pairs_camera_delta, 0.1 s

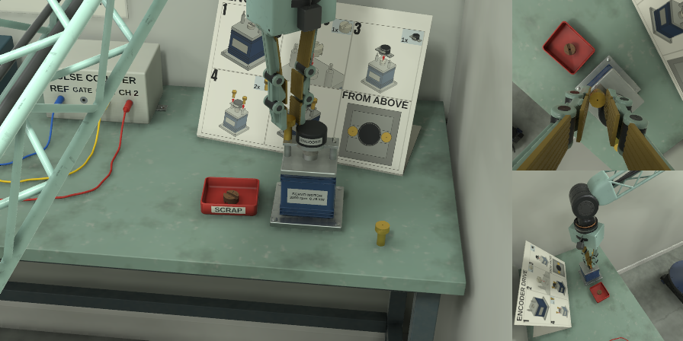R 54 -99 1420, 0 83 56, 86 -29 43, 22. Base. Camera 909, 0 -83 -56

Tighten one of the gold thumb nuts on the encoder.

position x=+0 y=+0 z=+0 rotation rx=+0.0 ry=+16.2 rz=+10.9 grip=-22 | base forward=+0 left=+0 turn_left=+0.0
